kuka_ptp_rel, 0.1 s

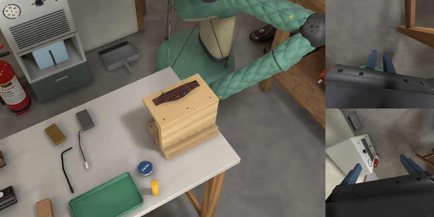R joints 118 21 -82 78 -67 111 -116, 767 2 1139, 0 0 -100, 0 100 0, 110. L joints 61 115 -108 130 67 -49 -89, 251 645 446, 0 0 -100, 94 -35 0, 20. Torso joints 362. Camera 726 1457 1867, -18 -55 -81, -93 36 -3

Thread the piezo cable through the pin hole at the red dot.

L: PTP_REL {A1 0.18, A2 -2.61, A3 -2.65, A4 -2.08, A5 -2.21, A6 2.13, A7 2.11}
